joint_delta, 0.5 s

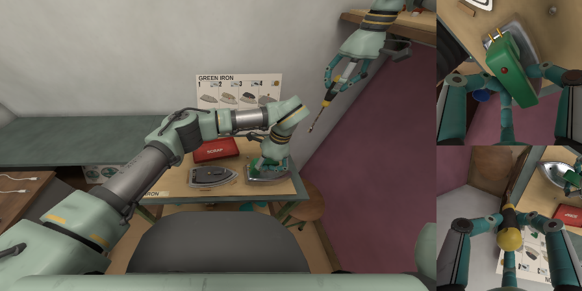R joints 121 42 -107 62 -121 133 65, 559 -386 334, -1 1 -100, 9 100 1, 25, tips 0 -19 145, 17 10 145, -19 11 146. L joints 81 -16 -82 74 -141 121 48, 412 -187 95, -4 1 -100, 100 1 -4, 26, tips 0 35 138, 9 -11 128, -9 -11 128. Torso joints 388. Base. Camera 106 -4 561, 67 0 -75, 0 -100 0

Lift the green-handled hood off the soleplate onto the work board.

R501500500500500500500485t498524486i477490487m529477476 L500501500502500500500532t500506505i521493509m479493509 B500500500
